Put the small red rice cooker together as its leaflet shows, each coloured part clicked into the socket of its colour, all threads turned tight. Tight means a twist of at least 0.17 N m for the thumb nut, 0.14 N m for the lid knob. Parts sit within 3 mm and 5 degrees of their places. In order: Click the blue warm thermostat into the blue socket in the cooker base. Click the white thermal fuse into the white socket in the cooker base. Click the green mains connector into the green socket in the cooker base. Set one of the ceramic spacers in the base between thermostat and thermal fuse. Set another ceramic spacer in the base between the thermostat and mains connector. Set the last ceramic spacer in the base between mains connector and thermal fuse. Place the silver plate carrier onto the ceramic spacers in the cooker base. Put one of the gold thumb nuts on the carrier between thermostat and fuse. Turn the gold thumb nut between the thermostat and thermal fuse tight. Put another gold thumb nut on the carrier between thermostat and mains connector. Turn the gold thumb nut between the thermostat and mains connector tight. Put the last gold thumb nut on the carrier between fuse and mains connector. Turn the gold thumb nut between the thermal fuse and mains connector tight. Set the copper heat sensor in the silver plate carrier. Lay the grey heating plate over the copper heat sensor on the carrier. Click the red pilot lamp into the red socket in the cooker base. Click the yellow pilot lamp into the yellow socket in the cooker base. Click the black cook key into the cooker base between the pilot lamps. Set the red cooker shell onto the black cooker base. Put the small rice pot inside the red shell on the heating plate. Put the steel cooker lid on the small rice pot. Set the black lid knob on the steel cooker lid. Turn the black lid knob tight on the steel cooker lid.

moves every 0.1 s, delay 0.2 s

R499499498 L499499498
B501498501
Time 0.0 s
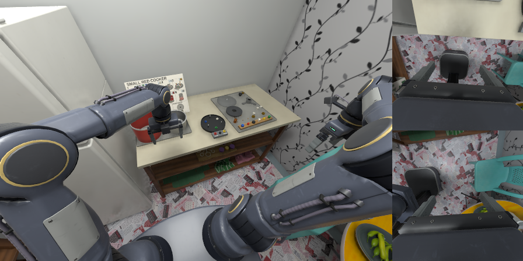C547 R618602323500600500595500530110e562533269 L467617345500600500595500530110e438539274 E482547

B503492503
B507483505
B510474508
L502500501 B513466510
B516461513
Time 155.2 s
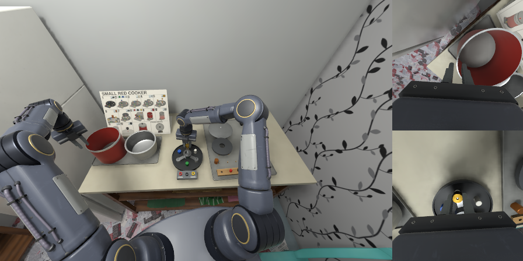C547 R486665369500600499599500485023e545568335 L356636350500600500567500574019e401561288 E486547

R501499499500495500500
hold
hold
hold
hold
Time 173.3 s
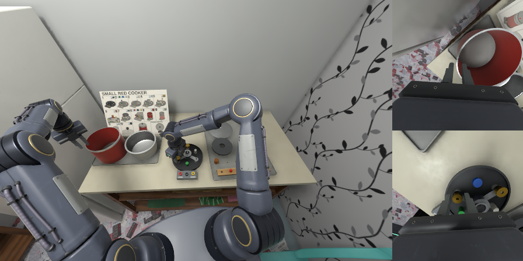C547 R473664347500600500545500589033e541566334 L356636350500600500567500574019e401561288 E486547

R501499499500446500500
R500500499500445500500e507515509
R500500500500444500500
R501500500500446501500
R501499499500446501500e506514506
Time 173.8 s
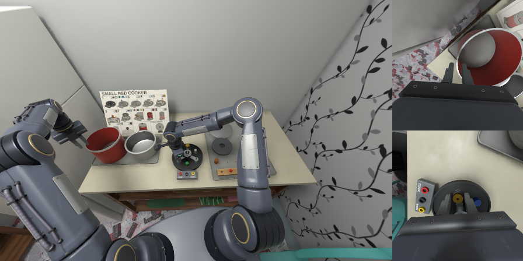C547 R473664347500600500446500584033e545574338 L356636350500600500567500574019e401561288 E486547

R501499499500444500500
R501500499500445500500
R501499499500445500500e504514506
R501499499500444500500
R501500500500446501500
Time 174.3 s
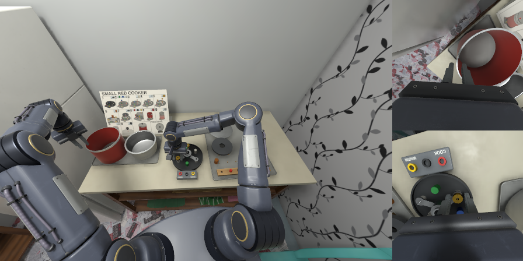C547 R473664347500600499400500508033e547580341 L356636350500600500567500574019e401561288 E486547

R501500500500445501500e504512504
R501500499500444500500
R501499499500449500500e502512504
R500499499500471501500
hold
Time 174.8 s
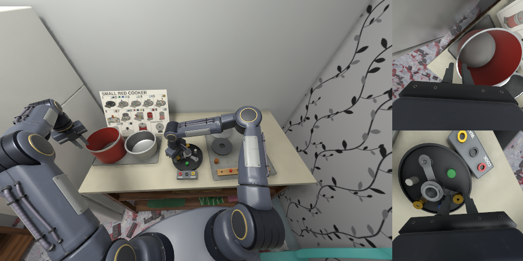C547 R474664347500600499443500418033e549587343 L356636350500600500567500574019e401561288 E486547

R501500499500499500500
hold
R500499499500500500487
hold
hold
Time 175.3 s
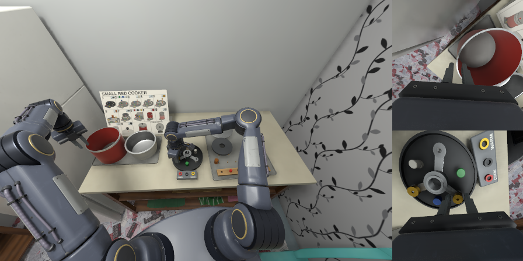C547 R473664347500600499476499403033e550589344 L356636350500600500567500574019e401561288 E486547

hold
hold
hold
R501499500500505500500
R501500500500524500495
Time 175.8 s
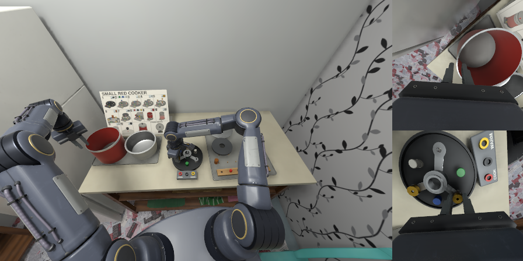C547 R473664347500600499476499403024e550589344 L356636350500600500567500574019e401561288 E486547

R501500500500543500500e498493498
R501499500501551500500
R501499500501553499500e497491497
R501500500500553499500
R501500500500552500500
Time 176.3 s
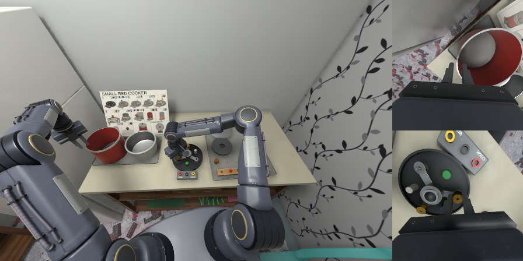C547 R473664347500600499430499429023e549585343 L356637350500600500567500574019e401561288 E486547

R501500500500553500500
R501500500500553499500e495490496
R501500500500553499500
R501499500500550499500
R501499500501536499500e496493497
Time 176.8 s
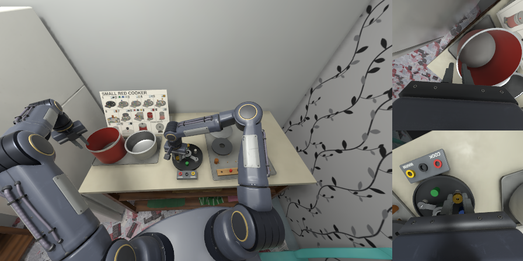C547 R473664347500600499405500530023e547579341 L356636350500600500567500574019e401561288 E486547

R501499500501524500500
R501499500500518500500
R501499500500517500500
R501499500500518500500
R501499499500521500500
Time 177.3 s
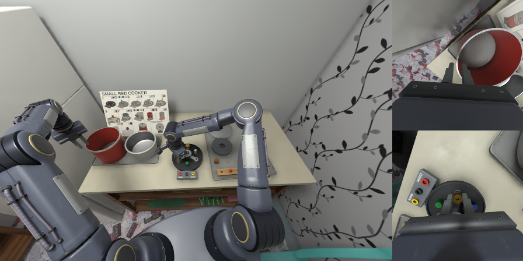C547 R473664347500600499436500576023e545575339 L356636350500600500567500574019e401561288 E486547

R501499499500533500500
R501499499500546499500e494492495
R501499499500551499500
R501499499500549500500
R501499500500536500500
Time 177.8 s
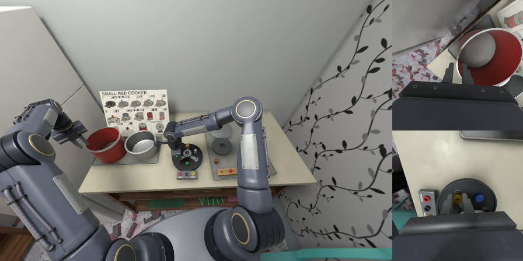C547 R473664347500600499493501600023e543571337 L356636350500600500567500574019e401561288 E486547

R501499500500524500500
R501499500500519500500
R501499500500518500500e498499500
R501499500500517500500
R501499499500520500500
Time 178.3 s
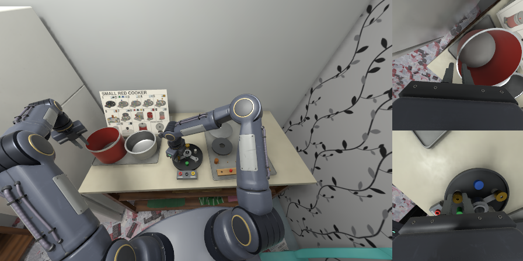C547 R473664347500600499548501588023e540567334 L356636350500600500567500574019e401561288 E486547

R501499499500533500500
R502499499500546499500
R502499499500552499500e491491493
R502499499500553500500
R502500499500552500500
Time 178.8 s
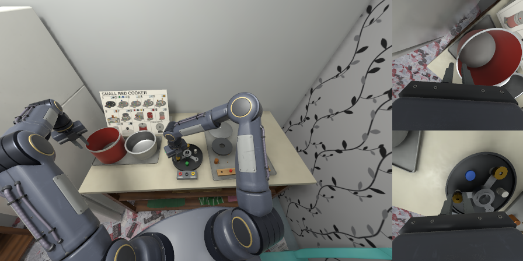C547 R473664347500600499590500544023e538563331 L356637350500600500567500574019e401561288 E486547

R501500499500553499500
R502499499500554499500e488492491
R502499499500554499500
R502499499500552499500
R502499500500548500500
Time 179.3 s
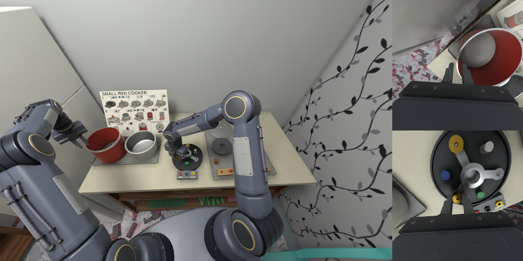C547 R473664347500600500586500449023e532558326 L356637350500600500567500574019e401561288 E486547

R502499500500529500500
hold
hold
R502499499500500499510
hold
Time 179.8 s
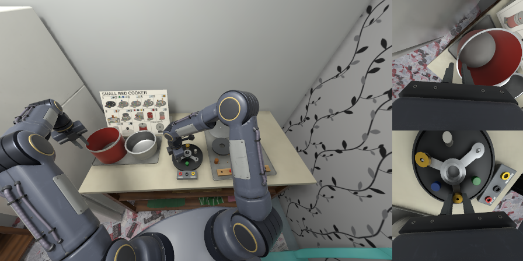C547 R473664347500600500546500411023e528555322 L356637350500600500567500574019e401561288 E486547

R502499499500499500500
hold
R501499500
hold
hold
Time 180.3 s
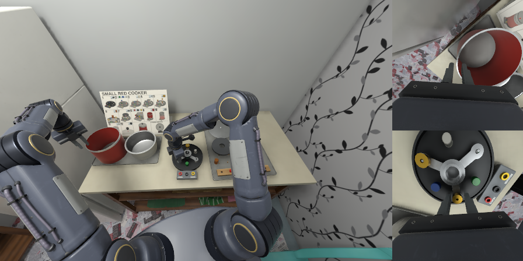C547 R474664347500600500546500411033e528554322 L356637350500600500567500574019e401561288 E486547

R501500499500485500500
R501500499500463500500e510509510
R501500499500449500500
R501499500500445500500
R501499499500445500500
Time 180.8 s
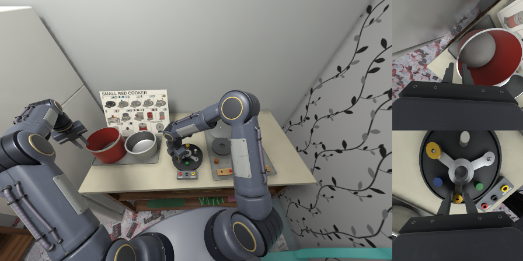C547 R473664347500600500574500433033e530556324 L356636350500600500567500574019e401561288 E486547

R501500499500444501500e513513513
R501500499500445501500
R501499500500445500500
R501499499500444500500e510513511
R501499499500446500500
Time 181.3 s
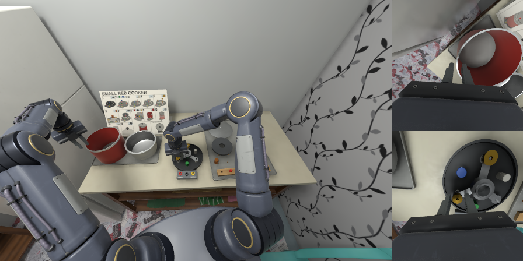C547 R473664347500600500595500531033e536562330 L356636350500600500567500574019e401561288 E486547

R501500499500446500500
R501500499500444500500e509515510
R501499499500445500500
R501500499500446500500
R500500499500446501500e507515509
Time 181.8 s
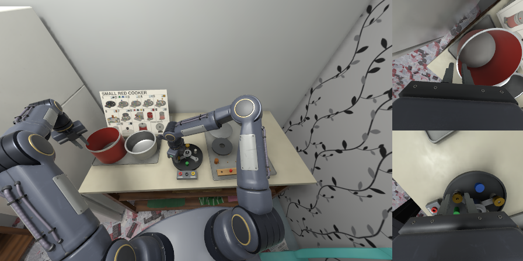C547 R474664347500600500521500598033e541568335 L356636350500600500567500574019e401561288 E486547

R501499500500445501500
R501499500500444500500
R501499499500445500500e505514507
R501500499500445500500
R501500499500445501500
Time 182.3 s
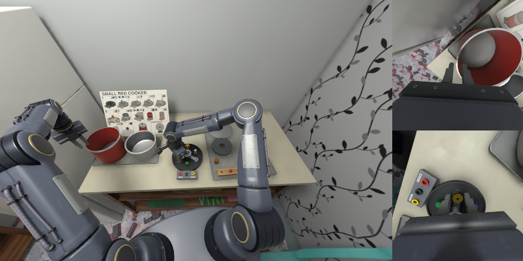C547 R473664347500600500427501568033e545575339 L356636350500600500567500574019e401561288 E486547

R500500499500444501500e505514506
R500499499500444500500
R501499500500445500500e504514505
R501499499500444501500
R501500499500445501500
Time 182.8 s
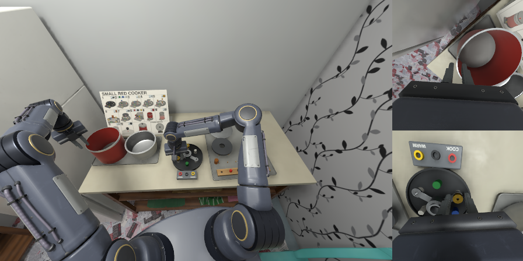C547 R473664347500600499404500472033e548582342 L356637350500600500567500574019e401561288 E486547

R501500499500446500500e502512504
R501499500501459500500
R500499500500481501500
R501499499
R501500499500500500500
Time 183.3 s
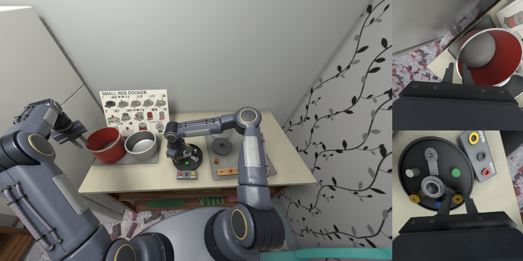C547 R473664347500600500461500408033e550588344 L356636350500600500567500574019e401561288 E486547

R501500499500500500487
hold
hold
hold
hold
R501499500501514500500
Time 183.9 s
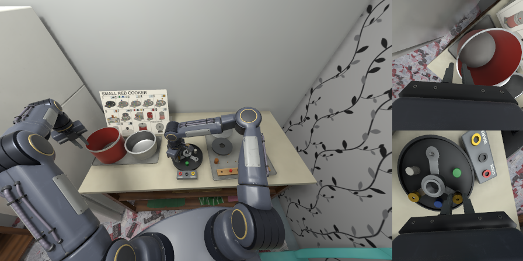C547 R473664347500600499462499407024e550588344 L356636350500600500567500574019e401561288 E486547

R501499500501536500495e497495499
R501499500500550500500
R501499500500554500500
R501499500500555499500e495490496
R501499500500554499500
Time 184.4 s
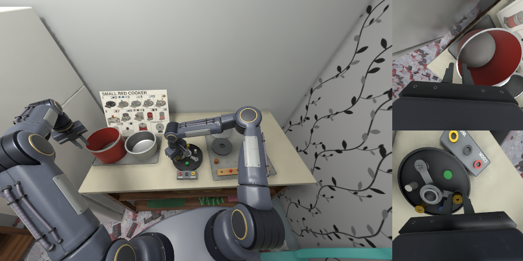C547 R473665347500600499426499433023e549586343 L356637350500600500567500574019e401561288 E486547

R501499500500553499500
R501499500500553499500e495489496
R502499500500545499500
R502499500500531500500
R502499500500521499500
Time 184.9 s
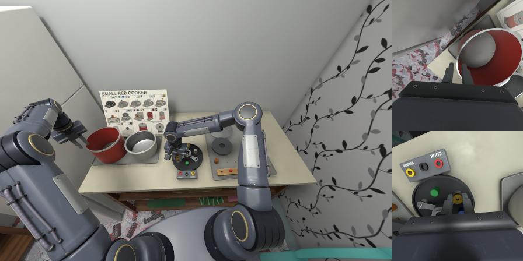C547 R473664347500600499404500527023e547579341 L356636350500600500567500574019e401561288 E486547

R502499499500518499500
R502499499500518500500
R502499499500518500500e499498499
R502499499500527499500
R502499499500542499500
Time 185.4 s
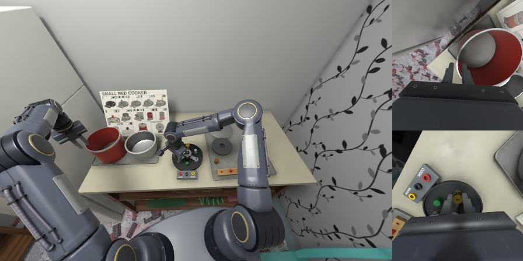C547 R473664347500600499423500564023e546576339 L356636350500600500567500574019e401561288 E486547

R502499499500551499500e494490495
R502499499500553499500
R502499499500544499500
R502499499500531499500
R502499499500521499500
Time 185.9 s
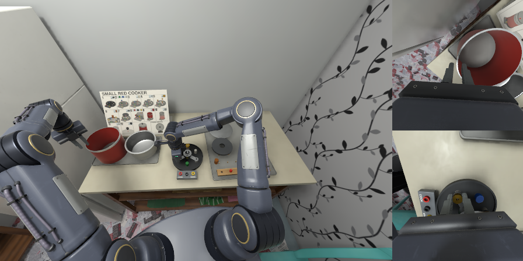C547 R473664347499600500482500598023e543571337 L356636350500600500567500574019e401561288 E486547

R502499499500518499500
R502499499500518500500e498499499
R502499499500518500500
R502499499500527500500
R502499499500542499500
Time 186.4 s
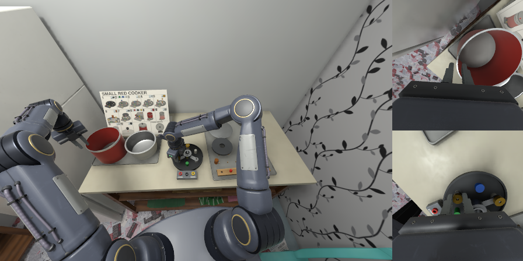C547 R473664347500600500537500593023e541568335 L356637350500600500567500574019e401561288 E486547

R502499498500550499500e491491493
R502499498500552500500
R501499498500553500500
R501499498500554500500
R501499499500544500500e491493494
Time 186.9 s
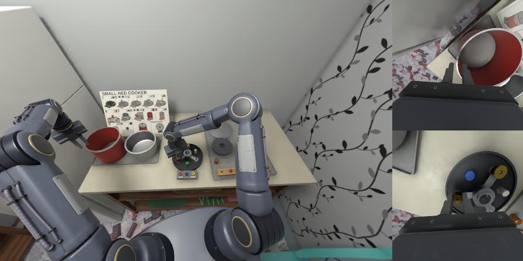C547 R473664347500600500591500541023e538563331 L356636350500600500567500574019e401561288 E486547

R501499499500529500500
R501499499500521500500
R501499499500518500500
R501499499499517500500
R501499499499518500500
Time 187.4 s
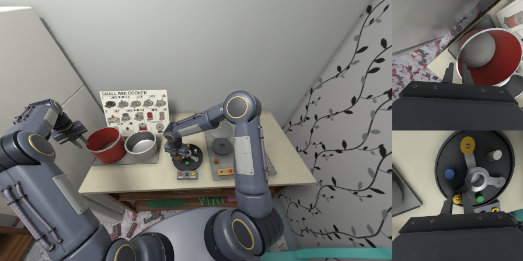C547 R473665347500600500597500474023e534559327 L356636350500600500567500574019e401561288 E486547

R501499499500527500500
R501499499500541499500e491495493
R501499499500536499500
R500499499500518500500
hold
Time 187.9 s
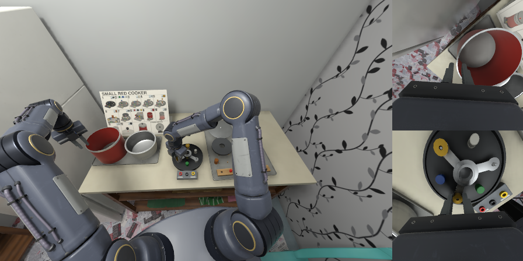C547 R473665347500600500577500436023e531557325 L356637350500600500567500574019e401561288 E486547

hold
R500499499500500500510
hold
hold
hold
hold
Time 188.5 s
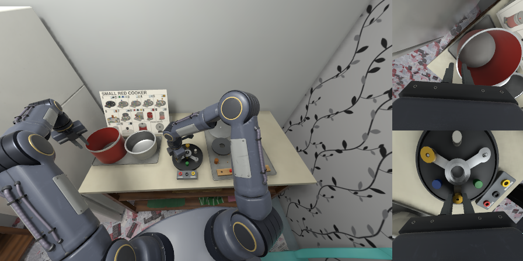C547 R473664347500600500558500418023e529556324 L356636350500600500567500574019e401561288 E486547

hold
R502499499500495500500
R502499499500475500500
R501500499500456500500
R501500500500448500500
R501499500500446501500e513512513
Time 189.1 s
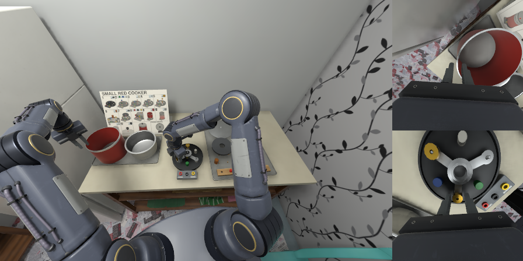C547 R473664347500600500571500429033e530556324 L356636350500600500567500574019e401561288 E486547

R501499499500447501500
R501500499500446500500
R501500499500445500500e510514512
R501500500500445500500
R501499500500447500500
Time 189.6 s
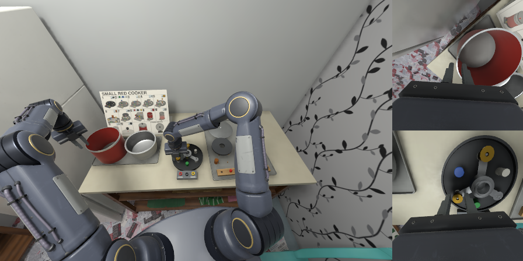C547 R473664347500600500598500520033e536562330 L356636350500600500567500574019e401561288 E486547

R501499499500447500500
R501499499500446501500e510515509
R501500499500446501500
R501500499500446500500
R501499499500446500500e506514509
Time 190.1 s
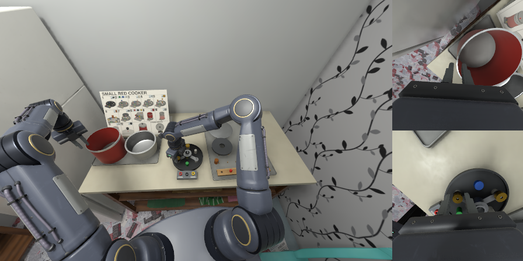C547 R473664347500600500534500594033e542569335 L356636350500600500567500574019e401561288 E486547

R501499499500447500500
R501500500500446500500
R500500499500445501500e506515507
R501500499500447501500
R501499499500447500500
